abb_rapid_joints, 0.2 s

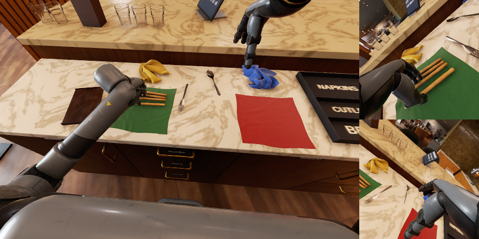R joints 68 67 -29 112 -109 100 -129, 504 -136 317, 0 0 -100, 100 0 0, 96, tips 17 -13 122, 29 106 123, 6 107 125, -18 107 121. L joints 12 39 -21 123 22 -83 37, 549 218 49, 1 0 -100, -100 4 -1, 39, tips 17 -19 124, 26 -75 125, 6 -74 125, -15 -75 121. Torso joints 706. Base. Head 5 56. Camera 121 6 529, 56 5 -83, 8 -100 0
T_ROB_R: MoveAbsJ [68.2,66.9,-28.6,112.4,-108.9,100.4,-129.0], vmax, fine, tool0;
T_ROB_R: g_MoveTo 96.0;
T_ROB_R: Set_thumb [16.8,-12.7,121.9];
T_ROB_R: Set_index [29.1,106.0,123.5];
T_ROB_R: Set_middle [5.6,107.0,124.6];
T_ROB_R: Set_ring [-18.0,106.8,121.1];
T_ROB_L: MoveAbsJ [12.3,39.5,-21.4,122.9,21.7,-82.5,37.1], vmax, fine, tool0;
T_ROB_L: g_MoveTo 38.9;
T_ROB_L: Set_thumb [16.7,-19.2,123.8];
T_ROB_L: Set_index [26.1,-74.7,124.6];
T_ROB_L: Set_middle [5.6,-74.4,124.9];
T_ROB_L: Set_ring [-15.0,-74.5,121.3];
Set_torso [706.4];
Set_base [0.0,0.0,0.0];
Set_head [4.7,55.8];

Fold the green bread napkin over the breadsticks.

T_ROB_L: MoveAbsJ [13.4,40.2,-19.4,122.1,23.7,-83.3,36.3], vmax, fine, tool0;
T_ROB_L: g_MoveTo 39.7;
T_ROB_L: Set_thumb [16.8,-19.0,123.7];
T_ROB_L: Set_index [26.2,-74.9,124.9];
T_ROB_L: Set_middle [5.6,-74.6,124.9];
T_ROB_L: Set_ring [-15.3,-74.8,121.3];
Set_base [-0.2,0.0,0.0];
